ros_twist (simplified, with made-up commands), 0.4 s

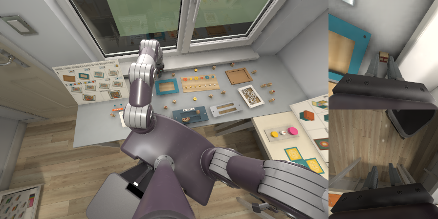R 59 -455 127, 0 0 -100, 50 87 0, 32. L 521 390 19, -1 0 -100, 59 80 0, 27. Base. Camera -10 28 815, 31 18 -93, 50 -87 0

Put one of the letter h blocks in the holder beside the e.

right_twist: {linear: {x: 0.000, y: 0.000, z: 0.000}, angular: {x: 0.00, y: 0.00, z: 0.00}}
right_gripper: {position: 0.032}
left_twist: {linear: {x: -0.001, y: 0.000, z: 0.000}, angular: {x: 0.00, y: 0.01, z: 0.00}}
left_gripper: {position: 0.000}
cmd_vel: {linear: {x: 0.000, y: 0.000}, angular: {z: 0.000}}
